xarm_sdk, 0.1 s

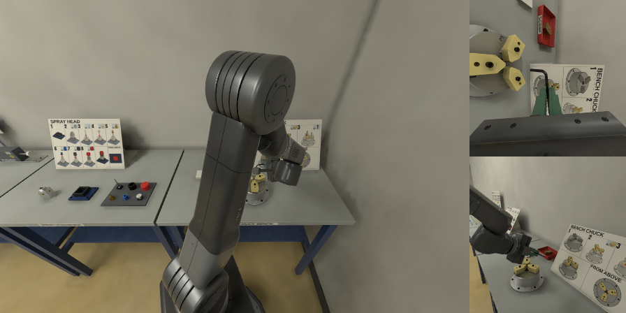R 381 -403 1038, 82 -20 -53, 53 -10 84, 4. Base. Camera -92 -36 1543, 72 -32 -62, -40 -92 0
arm.set_servo_cartesian([381.0, -403.3, 1038.4, 122.3, 1.4, 77.1])
arm.set_gripper_position(34)
base.move(0.0, 0.0, 0.0)

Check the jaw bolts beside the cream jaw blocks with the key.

arm.set_servo_cartesian([405.0, -379.6, 1030.7, 122.4, 1.5, 92.0])
arm.set_gripper_position(0)
base.move(0.1, -0.1, 0.0)
